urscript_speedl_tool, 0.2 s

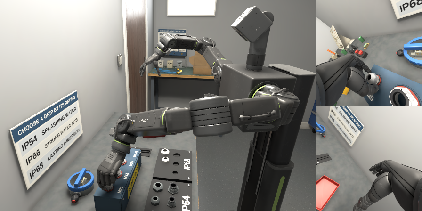R -41 275 1136, 0 100 0, -99 0 -10, 81, tips 13 -10 103, 18 89 104, 3 90 105, -11 90 102, -24 88 86. L -160 498 539, 0 100 0, 58 0 81, 19, tips 13 -17 104, 13 -62 105, 6 -37 62, -8 -34 56, -18 -33 50. Base. Camera 590, 0 38 93, 100 -1 0

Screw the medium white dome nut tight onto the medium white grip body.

speedl(in_tool([-0.001, 0.002, 0.001, 0.00, 0.00, 0.00]), a=5) # right
rq_move(0) # right
set_thumb([0.000, 0.000, 0.000]) # right
set_index([0.000, 0.000, 0.000]) # right
set_middle([0.000, 0.000, 0.000]) # right
set_ring([0.000, 0.000, 0.000]) # right
set_little([0.000, 0.000, 0.000]) # right
speedl(in_tool([-0.001, 0.001, -0.003, -0.04, 0.02, 0.75]), a=5) # left
rq_move(195) # left
set_thumb([0.000, 0.000, 0.000]) # left
set_index([0.000, 0.000, 0.000]) # left
set_middle([0.000, 0.000, 0.000]) # left
set_ring([0.000, 0.000, 0.000]) # left
set_little([0.000, 0.000, 0.000]) # left
set_base([0.000, 0.000, 0.00])
